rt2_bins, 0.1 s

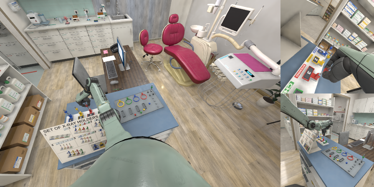R 571 486 133, -1 3 -100, -29 96 3, 1, tips 20 42 149, 21 70 151, 8 54 78, -14 51 69. Base. Camera 107 3 871, 64 2 -77, 3 -100 0

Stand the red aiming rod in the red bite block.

0 128 128 126 128 128 128 255 128 128 128 128 128 128 128 128 128 128 128 128 128 128 128
